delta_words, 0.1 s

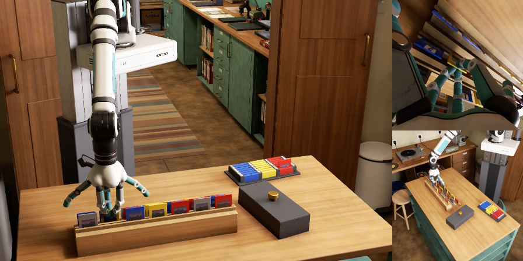R -239 771 1308, 0 100 0, 100 0 -3, 148, tips 0 -119 127, 7 -2 145, 69 95 129, -6 9 147, -10 -3 147. Base. Camera 858, 0 38 93, 100 0 0

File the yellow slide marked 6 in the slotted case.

R close 4t500500500i494502496m500500500r502493496l506504496
